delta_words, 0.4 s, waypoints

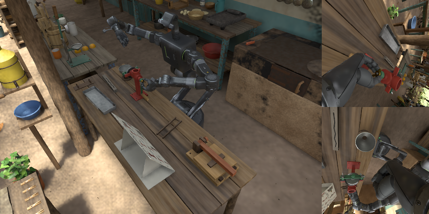R -345 841 1695, 37 34 -87, 26 86 44, 0, tips 21 44 80, 17 48 124, 6 44 75, -10 40 66, -22 39 60. L -178 971 1359, -59 1 80, 44 -83 34, 16, tips 17 -30 124, 24 -60 126, 6 -62 126, -10 -43 56, -22 -42 51. Base. Camera 1171, -3 67 74, 100 5 0

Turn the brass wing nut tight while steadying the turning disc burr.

R right 0 tipaway 0t500500500i500499500m500500500r500500500l500500501 L right 0 tipaway 0 open 9t499502500i500494499m500496499r500502505l501503507 B500500500
